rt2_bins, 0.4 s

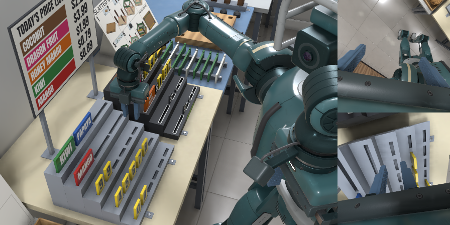R 423 -338 179, -1 0 -100, -86 51 0, 28. L 269 318 543, 0 0 -100, 0 -100 0, 110. Base. Camera 516 598 1025, -17 -73 -67, -98 21 1

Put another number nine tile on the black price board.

0 168 195 127 128 128 128 190 128 128 128 128 128 128 0 128 128 128
